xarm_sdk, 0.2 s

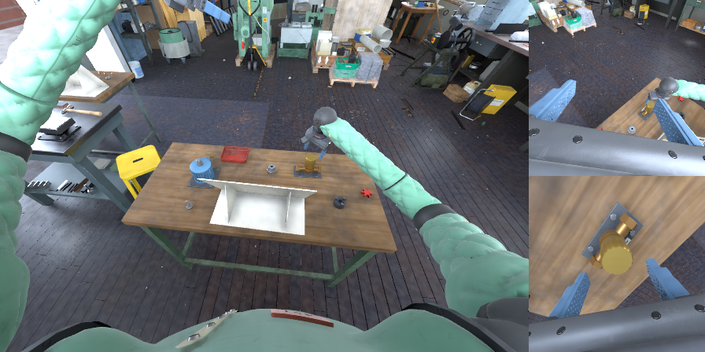R 829 -276 1007, 16 -1 -99, 73 67 11, 80. L 820 101 1545, 57 -67 -48, -82 -53 -22, 110. Head -3 49. Camera 144 -3 1636, 65 -3 -76, -5 -100 0
right.set_servo_cartesian([829.5, -275.7, 1007.1, 173.7, 6.4, 131.9])
right.set_gripper_position(618)
left.set_servo_cartesian([820.1, 100.6, 1545.3, -155.0, -58.3, -78.7])
left.set_gripper_position(850)
head.move(-2.6, 48.7)

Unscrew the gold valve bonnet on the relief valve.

right.set_servo_cartesian([831.6, -275.1, 997.4, 176.4, 3.7, 132.2])
right.set_gripper_position(556)
left.set_servo_cartesian([819.4, 100.5, 1545.9, -154.9, -58.3, -78.8])
